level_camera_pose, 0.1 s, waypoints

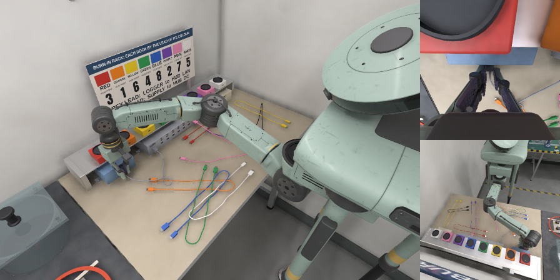R -333 690 585, 1 100 0, 64 0 76, 14. Base. Camera 1582, 0 67 74, 100 1 0
R417672396501600500564500576014 B500500500

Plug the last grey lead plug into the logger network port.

R415673398500600500565500576007
